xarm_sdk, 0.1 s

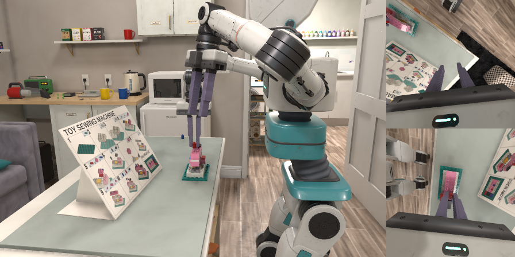R 410 -2 952, 1 -1 -100, 100 3 1, 15. L 354 313 1141, 15 13 -98, -68 73 -1, 41. Base. Camera 242 1166 1303, 14 -96 -24, -99 -14 -2
right.set_servo_cartesian([410.1, -2.3, 951.8, 179.6, 0.5, 91.9])
right.set_gripper_position(97)
left.set_servo_cartesian([353.7, 312.9, 1140.8, -179.7, 11.4, -137.0])
left.set_gripper_position(273)
base.move(0.0, 0.0, 0.0)

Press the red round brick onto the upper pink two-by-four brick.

right.set_servo_cartesian([410.1, -2.3, 947.7, 179.7, 0.5, 91.8])
right.set_gripper_position(0)
left.set_servo_cartesian([353.7, 312.8, 1140.8, -179.7, 11.4, -137.0])
